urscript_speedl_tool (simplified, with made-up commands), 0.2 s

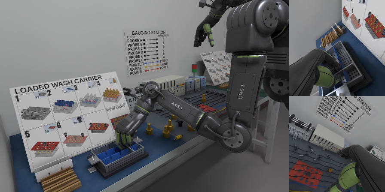R 293 31 943, 0 100 0, -40 0 92, 96, tips 15 -12 123, 21 106 124, 4 106 125, -13 107 122, -28 104 102. L -91 363 586, -9 100 0, 80 7 60, 0, tips 15 -38 124, 24 -52 125, 6 -52 125, -10 -43 56, -22 -42 51. Base. Camera 394, -2 29 96, 100 6 0

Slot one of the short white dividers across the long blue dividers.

right: speedl(in_tool([0.000, 0.000, 0.000, 0.00, 0.00, 0.00]), a=5)
right: rq_move(0)
right: set_thumb([0.000, 0.000, 0.000])
right: set_index([0.000, 0.000, 0.000])
right: set_middle([0.000, 0.000, 0.000])
right: set_ring([0.000, 0.000, 0.000])
right: set_little([0.000, 0.000, 0.000])
left: speedl(in_tool([0.000, 0.000, 0.000, 0.00, 0.00, 0.00]), a=5)
left: rq_move(255)
left: set_thumb([-0.009, 0.045, 0.015])
left: set_index([0.005, -0.019, 0.007])
left: set_middle([0.001, -0.025, 0.012])
left: set_ring([0.000, 0.000, 0.000])
left: set_little([0.000, 0.000, 0.000])
set_base([0.000, 0.000, 0.00])
